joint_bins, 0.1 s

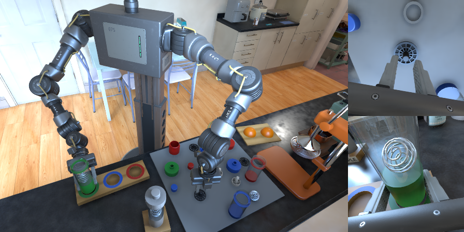R joints 55 14 -107 71 20 -17 -111, 629 57 59, 66 67 -35, 71 -70 0, 56. L joints 87 58 -123 85 -54 2 -37, 475 513 62, 0 0 -100, -44 90 0, 28. Torso joints 934. Base. Camera 945 514 835, -73 -22 -65, -34 94 5

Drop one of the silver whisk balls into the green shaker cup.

128 128 128 128 128 128 128 106 127 128 128 127 129 128 128 65 128 128 128 128
